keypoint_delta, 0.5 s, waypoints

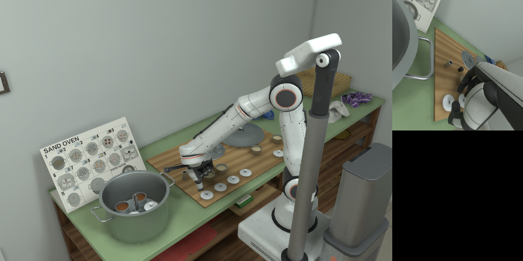R -5 1016 1240, 23 97 1, -7 1 100, 13, tips 24 42 155, 25 92 157, 9 62 105, -14 57 94, -30 55 85. Base. Camera 1110, -1 51 86, 100 2 0

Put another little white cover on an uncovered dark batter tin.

R536535521493501503496500495t500500500i500500500m500500499r500500500l500500500 B500500500
